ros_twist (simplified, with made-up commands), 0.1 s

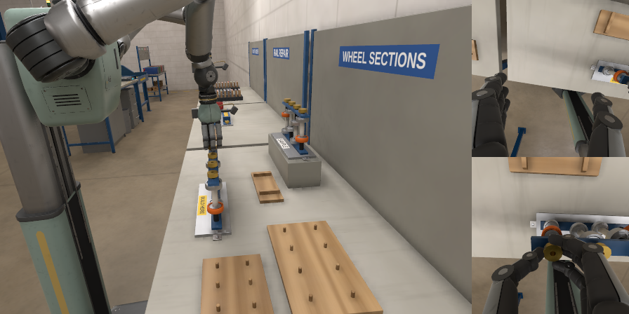R 406 59 176, 1 0 -100, 2 -100 0, 23, tips 0 -17 144, 23 6 142, 0 23 147, -23 8 143. L 425 333 301, 1 0 -100, 0 -100 0, 126, tips 0 76 145, 23 -74 147, 0 -74 147, -23 -74 147. Base. Camera 332 -916 488, 15 93 -35, 98 -17 -5

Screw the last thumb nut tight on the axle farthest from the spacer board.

right_twist: {linear: {x: -0.001, y: -0.004, z: -0.008}, angular: {x: 0.02, y: 0.02, z: -2.19}}
right_gripper: {position: 0.008}
right_thumb: {thumb_x: 0.000, thumb_y: -0.031, thumb_z: 0.021}
right_index: {index_x: 0.000, index_y: 0.013, index_z: 0.009}
right_middle: {middle_x: 0.000, middle_y: 0.010, middle_z: 0.012}
right_ring: {ring_x: 0.000, ring_y: 0.016, ring_z: 0.009}
left_twist: {linear: {x: 0.002, y: -0.005, z: 0.001}, angular: {x: 0.00, y: 0.00, z: 0.00}}
left_gripper: {position: 0.126}
left_thumb: {thumb_x: 0.000, thumb_y: 0.000, thumb_z: 0.000}
left_index: {index_x: 0.000, index_y: 0.000, index_z: 0.000}
left_middle: {middle_x: 0.000, middle_y: 0.000, middle_z: 0.000}
left_ring: {ring_x: 0.000, ring_y: 0.000, ring_z: 0.000}
cmd_vel: {linear: {x: 0.000, y: 0.000}, angular: {z: 0.00}}
